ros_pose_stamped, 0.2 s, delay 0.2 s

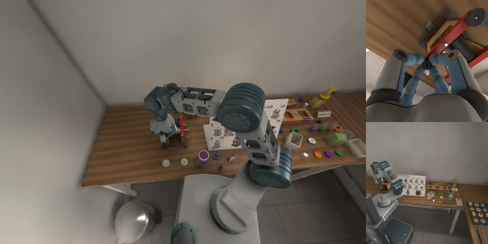R 334 329 160, 0 0 -100, 19 -98 0, 22, tips 0 -21 157, 20 0 157, 0 20 157, -21 0 157. Base. Head 10 55. Camera 11 176 767, 56 10 -82, 17 -98 0
pose: {position: {x: 0.3337, y: 0.3287, z: 0.1596}, orientation: {x: 0.995, y: 0.096, z: 0.001, w: 0.002}}
gripper: {position: 0.0224}
thumb: {thumb_x: 0.0000, thumb_y: -0.0211, thumb_z: 0.1567}
index: {index_x: 0.0202, index_y: 0.0000, index_z: 0.1568}
middle: {middle_x: 0.0000, middle_y: 0.0203, middle_z: 0.1569}
ring: {ring_x: -0.0213, ring_y: 0.0000, ring_z: 0.1566}
base: {forward: 0.0000, left: 0.0000, turn_left: 0.000}
head: {pan: 0.175, tilt: 0.961}

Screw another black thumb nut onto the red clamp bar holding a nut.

pose: {position: {x: 0.3328, y: 0.3298, z: 0.1585}, orientation: {x: 0.850, y: 0.527, z: 0.002, w: 0.001}}
gripper: {position: 0.0289}
thumb: {thumb_x: 0.0000, thumb_y: -0.0248, thumb_z: 0.1567}
index: {index_x: 0.0231, index_y: 0.0000, index_z: 0.1567}
middle: {middle_x: 0.0000, middle_y: 0.0225, middle_z: 0.1567}
ring: {ring_x: -0.0246, ring_y: 0.0000, ring_z: 0.1566}
